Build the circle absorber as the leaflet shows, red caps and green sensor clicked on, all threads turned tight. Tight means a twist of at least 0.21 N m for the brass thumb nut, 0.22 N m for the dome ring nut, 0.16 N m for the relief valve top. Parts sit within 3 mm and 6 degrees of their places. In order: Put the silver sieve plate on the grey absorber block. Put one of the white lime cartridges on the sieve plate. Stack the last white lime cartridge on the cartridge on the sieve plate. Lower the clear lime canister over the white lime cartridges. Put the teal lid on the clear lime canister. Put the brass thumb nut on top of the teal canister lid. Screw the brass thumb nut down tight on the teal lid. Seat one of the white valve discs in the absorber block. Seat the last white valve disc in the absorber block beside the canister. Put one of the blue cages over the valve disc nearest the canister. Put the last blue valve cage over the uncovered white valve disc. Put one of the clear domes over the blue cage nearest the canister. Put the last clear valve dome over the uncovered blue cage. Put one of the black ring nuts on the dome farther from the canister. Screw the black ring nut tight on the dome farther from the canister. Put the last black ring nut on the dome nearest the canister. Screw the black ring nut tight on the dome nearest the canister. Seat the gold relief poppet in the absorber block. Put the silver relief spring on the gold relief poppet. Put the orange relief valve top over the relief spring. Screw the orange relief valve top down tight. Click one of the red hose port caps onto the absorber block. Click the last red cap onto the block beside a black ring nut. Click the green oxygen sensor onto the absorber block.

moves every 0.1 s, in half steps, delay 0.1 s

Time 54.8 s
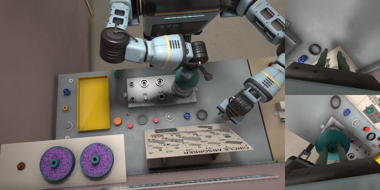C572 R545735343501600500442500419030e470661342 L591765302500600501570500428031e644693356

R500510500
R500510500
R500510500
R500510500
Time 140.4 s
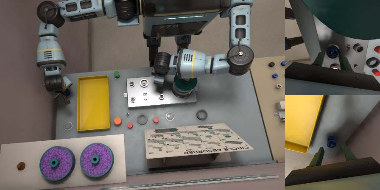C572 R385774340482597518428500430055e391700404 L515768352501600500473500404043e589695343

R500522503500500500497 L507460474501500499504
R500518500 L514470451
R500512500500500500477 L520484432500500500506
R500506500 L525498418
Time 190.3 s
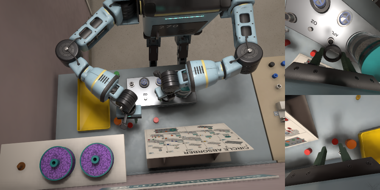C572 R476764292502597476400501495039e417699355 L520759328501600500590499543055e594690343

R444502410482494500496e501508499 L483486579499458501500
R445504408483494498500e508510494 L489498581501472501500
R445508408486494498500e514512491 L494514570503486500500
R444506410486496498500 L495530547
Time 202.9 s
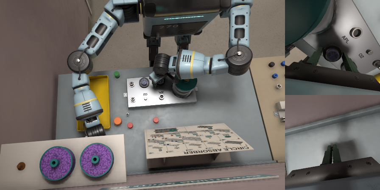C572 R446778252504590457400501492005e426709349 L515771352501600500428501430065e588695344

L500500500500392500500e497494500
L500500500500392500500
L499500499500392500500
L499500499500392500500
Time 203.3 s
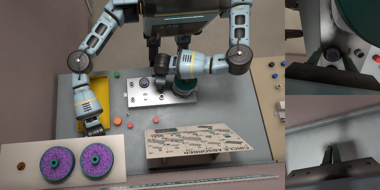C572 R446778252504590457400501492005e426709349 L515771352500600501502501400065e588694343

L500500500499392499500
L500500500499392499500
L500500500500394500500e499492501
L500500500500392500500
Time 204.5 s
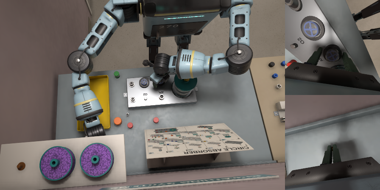C572 R446778252504590457400501492005e426709349 L515771352501600501561499579065e588693344

hold
hold
L500502497500500500500
L500502497500508500483
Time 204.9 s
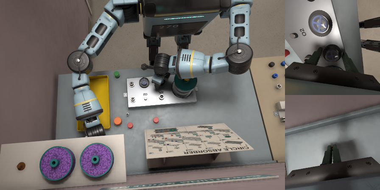C572 R446778252504590457400501492005e426709349 L515771352501600501546499589065e588692344

L500500500500546500500
L500500500500586500500
L499500499500604500500
L499500499501608501500
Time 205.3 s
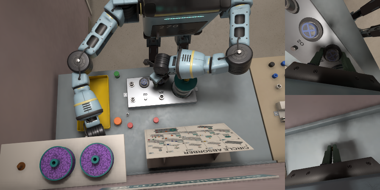C572 R446778252504590457400501492005e426709349 L515771352501600500579499561055e588693344

L499500499501608501500
L499500499500608500500
L499500499500608500500e499496501
L499500499500608500500
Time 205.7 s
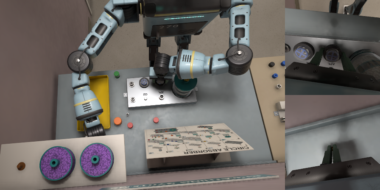C572 R446778252504590457400501492005e426709349 L515772352501600500599499483055e588694344

L499500499500608500500
L499500499501608501500
L499500499501608501500
L497500500501608501500
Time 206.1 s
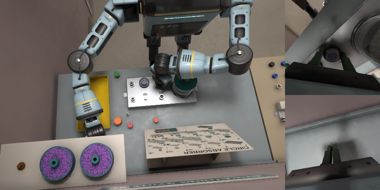C572 R446778253504590457400501492005e426709349 L515772352501600500555500416055e588694344

L497500500503608500500
L497500500503608500500
L497500500503608500500
L497500500503608500500e497496500
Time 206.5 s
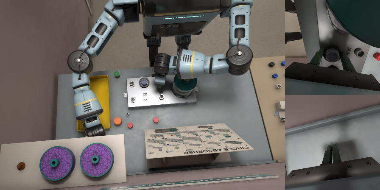C572 R446778253504590457400501492005e426709349 L515772352501600500476500403055e588695344

L497500500503608500500
L497500500503608500500
L499500501504608498500
L499500501503608497500
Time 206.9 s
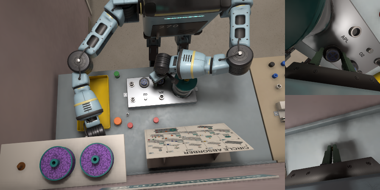C572 R446778253504590457400501492005e426709349 L515772352500600500413500452055e589695344

L499500501501608499500
L499500501501608499500
L499500501501608499500
L499500501501608499500
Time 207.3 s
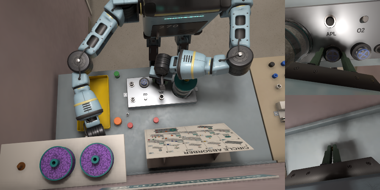C572 R446778252504590457400501492005e426709349 L515772352499600500405499531055e589696343

L499500501500608497500e494494500
L499500501500608497500
L499500501500608497500
L500500500500592500510
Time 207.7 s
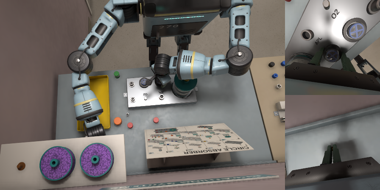C572 R446778253504590457400501492005e426709349 L515772352500600501458499591055e589696343

L500500500500518500500
L500500500499436499500
L500500500499400499500e497492500
L500500500500394500500
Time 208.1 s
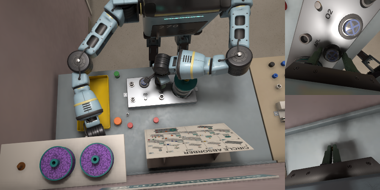C572 R446778253504590457400501492005e426709349 L515772352501600500453500588065e589696343

L500500500500394500500
L499500499500394500500
L499500499500394500500
L500500500499394499500
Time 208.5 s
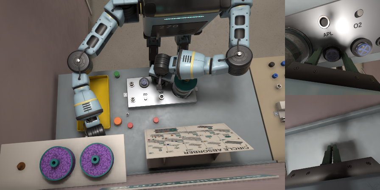C572 R446778253504590457400501492005e426709349 L515772352501600501404500527065e588696343

L500500500499394499500
L500500500499394501500
L500500500499394501500e500494500
L500500500500394500500
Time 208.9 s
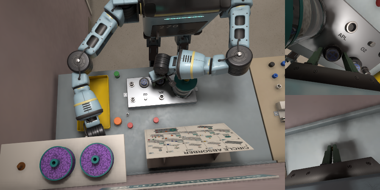C572 R446778253504590457400501492005e426709349 L515772352500600500414500449065e589696343

L499500499500394500500
L499500499500394500500
L501500499500394500500
L501502499499394499500
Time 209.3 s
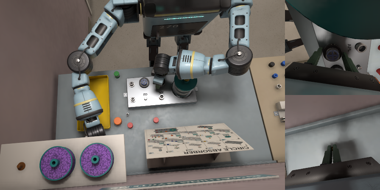C572 R446778253504590457400501492005e426710349 L514772352500600501477501403065e588695343

L500502500499394499500e496492502
L499500501500408500483
L500498500500484500500
L500502500500566500500
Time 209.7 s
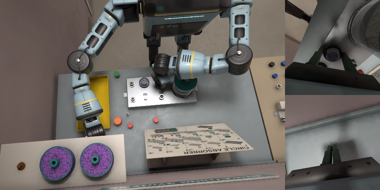C572 R446778252504590457400501492005e426709349 L515772352501600501543500410056e588694344

L500500500500602500500
L500500500500608500500
L500500500501610501500
L500500500503610500500
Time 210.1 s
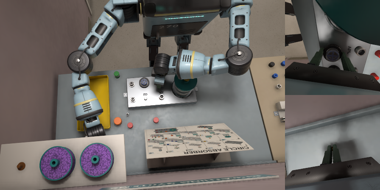C572 R446778253504590457400501492005e426709349 L515772352500600500470500404055e588695344

L500500500501608499500
L500500500501608499500e497496500
L500500500501610499500
L499500499501604499500
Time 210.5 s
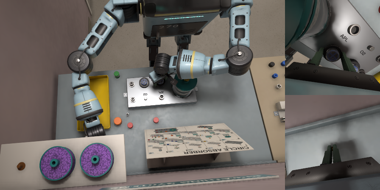C572 R446778253504590457400501492005e426709349 L515772352500600500410500457055e589695343

L499500499501580499500
L499500499501554499500
L499500499501544499500
L499500499501542499500
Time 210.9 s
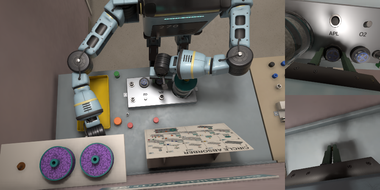C572 R446778253504590457400501492005e426709349 L515772352500600500401500511055e589696343

L499500499501540499500
L499500499501540499500
L499500499500540497500
L499500499499540499500
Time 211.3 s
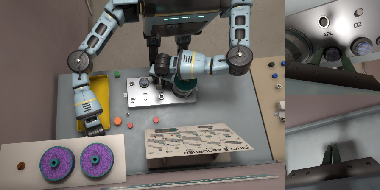C572 R446778253504590457400501492005e426709349 L515772352500600501409500542055e589696343

L499502499499540499500
L499502499499542499500
L499502499500544500500e493492502
R500500500 L500500500500484500500e500500500
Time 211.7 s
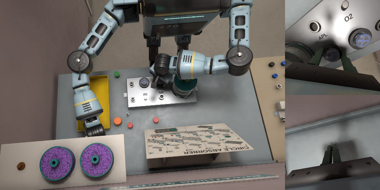C572 R446778253504590457400501492005e426709349 L515772352500600500426500567055e589696343

L500500500500464500504
hold
hold
L500500500500500500500
L500500500500510500500
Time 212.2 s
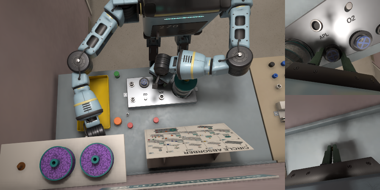C572 R446778253504590457400501492005e426709349 L515772352500600500419500558055e589696343

L500500500500526500500
L500500500500538500500
L500500500500542500500
L500500500500496500500
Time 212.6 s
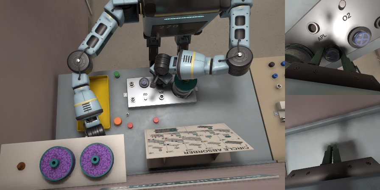C572 R446778253504590457400501492005e426709349 L515772352500600500429500570055e589696343

hold
hold
hold
hold
L500500500500494500511
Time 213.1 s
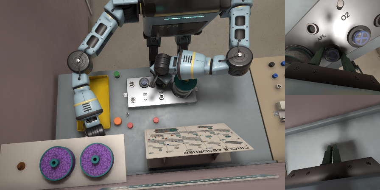C572 R446778252504590457400501492005e426709349 L515772352500600500429500571055e589697343

hold
L500500500500496500500
hold
R501498501 L500498500
R506490508 L500484500
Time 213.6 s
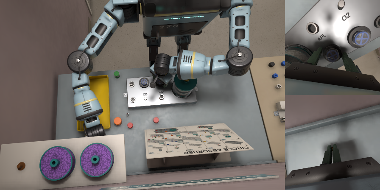C572 R446778253504590457400501492005e426709349 L515772352500600500428500569066e589697343

R514478515 L501464501
R535474536 L505442507
R557474559500498500500 L508428512500498500500
R569478573500496500500 L517430523500494500500
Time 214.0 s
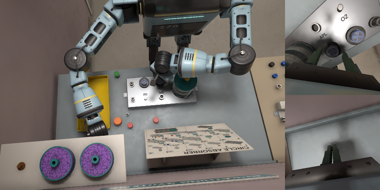C572 R450774257504590457400501492005e422707351 L515764352500600500427500569066e590692343

R572480575500494500500 L525442535500488500500
R574482577500494500500e480484517 L532460545500482500500
R574482577501494499500e486484512 L540476552501478499500
R574482577501494499500e491490508 L547488550501474499500
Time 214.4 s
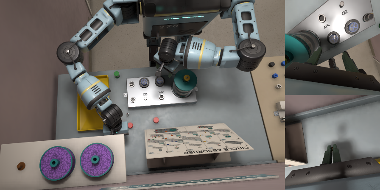C572 R465769273505590457401500488005e416703356 L520752359500600500422500562066e595684344

R574484577500492500500e497492503 L553496542500474500500e540482503
R574486577501492501500e504494496 L562498529500474500500e554484506
R573480574500494500500e508492491 L573496514500470500500e570486509
R574484577501494499500 L585498504503468500500e584494514
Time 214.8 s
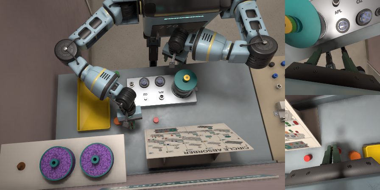C572 R481765290508590457401501483005e415701357 L532749368500600499411500545066e605680345

R574482577501492499500 L593496492503466500500
R575482575500492500500 L595496481501464499500
R573484574500494500500 L596498473501462499500
R572484575500494500500 L595496469500462500500
